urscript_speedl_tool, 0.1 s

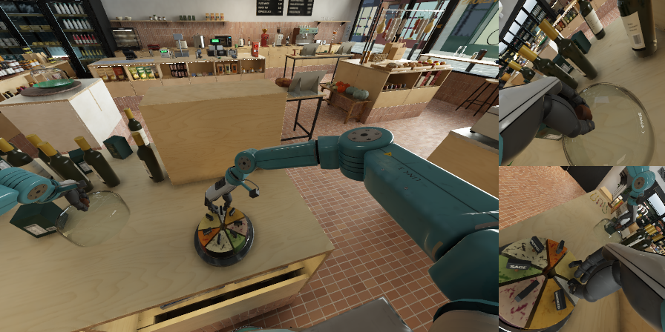R -103 502 349, -1 100 1, -98 -1 -18, 15, tips 15 31 124, 22 61 125, 4 61 125. L -575 479 350, 0 100 0, 61 -1 -79, 17, tips 15 -28 125, 21 -61 126, 4 -59 125. Base. Camera 599, 0 65 76, 100 0 0

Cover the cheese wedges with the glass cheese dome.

speedl(in_tool([0.013, -0.118, -0.176, -0.01, 0.07, 0.78]), a=5) # right
rq_move(217) # right
set_thumb([0.000, 0.000, 0.000]) # right
set_index([0.000, 0.000, 0.000]) # right
set_middle([0.000, 0.000, 0.000]) # right
speedl(in_tool([0.076, 0.061, -0.144, -0.01, -0.01, 0.18]), a=5) # left
rq_move(250) # left
set_thumb([0.000, 0.000, 0.000]) # left
set_index([0.000, 0.000, 0.000]) # left
set_middle([0.000, 0.000, 0.000]) # left
set_base([0.000, 0.000, 0.00])
